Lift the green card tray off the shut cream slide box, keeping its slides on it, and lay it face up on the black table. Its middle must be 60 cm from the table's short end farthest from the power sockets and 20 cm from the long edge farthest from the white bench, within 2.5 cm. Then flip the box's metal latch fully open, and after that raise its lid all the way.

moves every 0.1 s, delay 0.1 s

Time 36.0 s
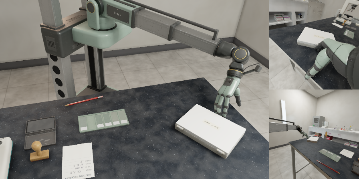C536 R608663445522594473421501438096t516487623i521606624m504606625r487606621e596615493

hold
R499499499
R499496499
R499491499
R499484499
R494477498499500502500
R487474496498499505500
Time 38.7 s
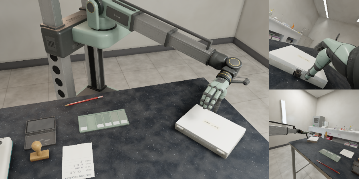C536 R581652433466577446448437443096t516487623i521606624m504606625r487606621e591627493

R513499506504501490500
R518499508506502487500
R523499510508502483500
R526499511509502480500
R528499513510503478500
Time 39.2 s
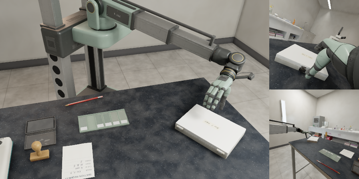C536 R588652436478585452438450440096t516487623i521606624m504606625r487606621e593622494

R529499513510503477500
R529499513510503478500
R527500512509502479500
R524499511508502481500
R521500509507502483500
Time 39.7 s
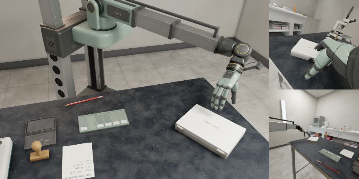C536 R600653442503593464425479438096t516487623i521606624m504606625r487606621e597612494

R518500508506502486500
R515501506506501488500
R511504504504501491500
R506507502503500494500
R503506501502500496500
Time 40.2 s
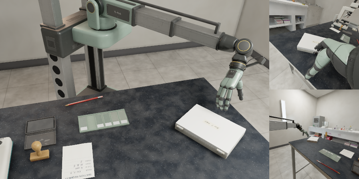C536 R607654445519594472421497439096t516487623i521606624m504606625r487606621e597607494

R501504500501500498500
hold
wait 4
R500500499
R499501498
R498502497500500501500
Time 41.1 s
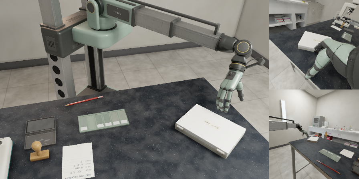C536 R608655445521594473421500439096t516487623i521606624m504606625r487606621e596608493

R497504496
R496504496
R496505496
R496504496
R497502496
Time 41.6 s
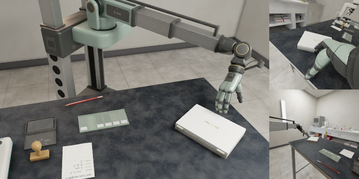C536 R607657443521594473421499439096t516487623i521606624m504606625r487606621e596609492

R497501497
R497500497
R497500497
hold
R499500498
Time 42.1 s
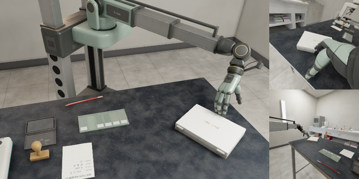C536 R605658442521594473421499439096t516487623i521606624m504606625r487606621e595610491

R499502499
R500503500
R501503501
R503503502m500501500
R503502503
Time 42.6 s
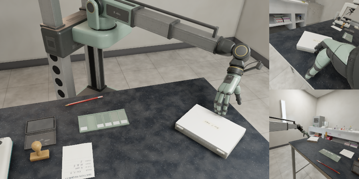C536 R605658442520594472421499439096t516487623i521606624m504607625r487606621e595610491

R504502504
R504502504
R504502504501500499500m499497501
R504502504m499497501
R504502504m500499500
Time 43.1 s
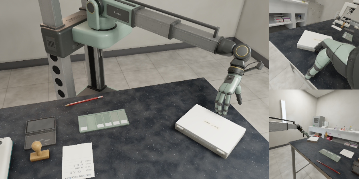C536 R607659443520594473421499439096t515487623i521606624m504607625r487606621e596611492

R503503503
R502503502
R501502501
hold
hold
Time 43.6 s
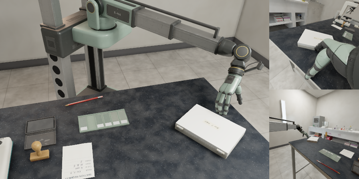C536 R608660445521594473421500439096t515487623i521606624m504606625r487606621e597612493

hold
R500501500
R501503501
R501505501
R501506501
R501506500
R500506500
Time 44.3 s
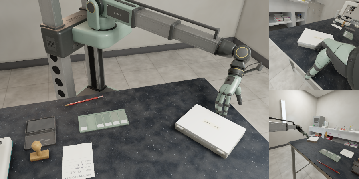C536 R608661445521594473421500439096t515487623i521606624m504606625r487606621e597613493

R500505500
R500504500
hold
hold
hold
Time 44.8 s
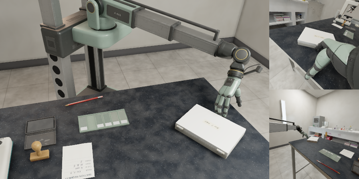C536 R608664445521594473421500439096t515487623i521606624m504606625r487606621e597615493

hold
R500496500
R500492500
R500487500
R499484499
R498484498
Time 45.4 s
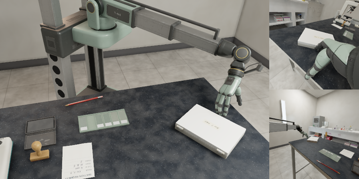C536 R608661445521594473421500439096t515487623i521606624m504606625r487606621e597614493

R497487496
R496492495
R495496494
R495499494
R495500495
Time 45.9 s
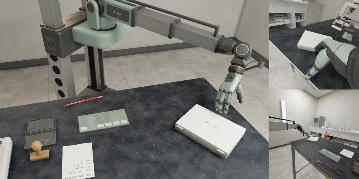C536 R607657443521594473421500439096t515487623i521606624m504606625r487606621e596610492

R496501496
R496500496
R497500497
R498500497
R499501499
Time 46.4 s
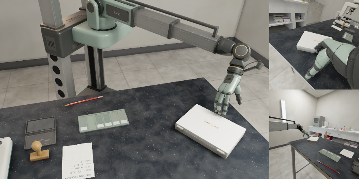C536 R605658442521594473421500439096t515487623i521606624m504606625r487606621e595610490

R500503500
hold
R501503501
R501503501
Rm499501500
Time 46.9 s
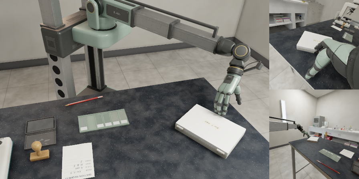C536 R605658442520594473421499439096t515487623i521606624m505606625r488606621e595610490

Rm499501501
Rr500500501
hold
Rm498500501
R500502499
R500501499
R500500499m498499500
R500499499
R500499500m498499500
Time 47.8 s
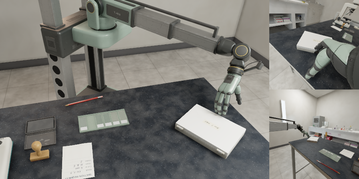C536 R605658442520594473421499439096t515487623i521606624m504607626r488607622e595610491

R501499501
hold
R501501501
R501502500
R500502500m501500500
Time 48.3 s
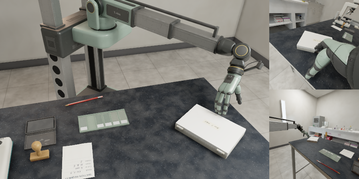C536 R606658442521594473421500439096t515487623i521606624m502606626r488607622e595610491

R500502500
hold
Rm501500500
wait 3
R501501500m501500499
R502501501
R503501503
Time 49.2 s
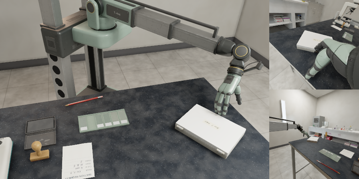C536 R606658443521594473421500439096t515487623i521606624m504606626r488607622e595611491

R504501504
R504501504
R504502504m500498501
R504502504m499499501
R503502503
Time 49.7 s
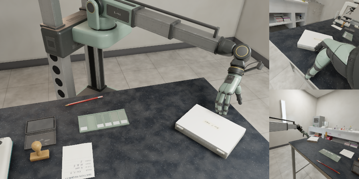C536 R607659444521594473421500439096t515487623i521606624m505607625r488607622e596611492

R502501502
hold
hold
hold
hold
